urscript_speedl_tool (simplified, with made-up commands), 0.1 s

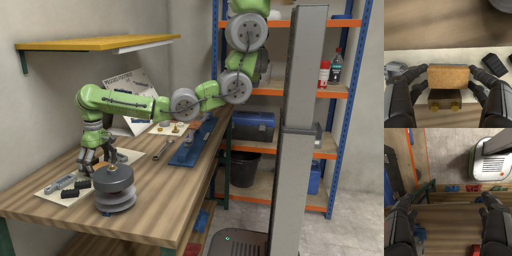R 287 422 1617, 0 100 0, -25 0 -97, 126, tips 18 -74 147, 18 74 147, -18 74 147, -18 -74 147. L -333 475 890, 0 100 0, -49 0 -87, 78, tips 18 47 147, 18 -47 147, -18 -46 147, -18 48 146. Base. Camera 505, 0 35 94, 100 1 0

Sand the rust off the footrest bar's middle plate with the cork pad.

right: speedl(in_tool([0.000, 0.000, 0.000, 0.00, 0.00, 0.00]), a=5)
right: rq_move(0)
right: set_thumb([0.000, 0.000, 0.000])
right: set_index([0.000, 0.000, 0.000])
right: set_middle([0.000, 0.000, 0.000])
right: set_ring([0.000, 0.000, 0.000])
left: speedl(in_tool([0.000, 0.000, 0.000, 0.00, 0.00, 0.00]), a=5)
left: rq_move(139)
left: set_thumb([0.000, -0.142, -0.094])
left: set_index([0.000, 0.153, -0.165])
left: set_middle([0.000, 0.152, -0.166])
left: set_ring([0.000, -0.164, -0.170])
set_base([0.000, 0.000, 0.00])
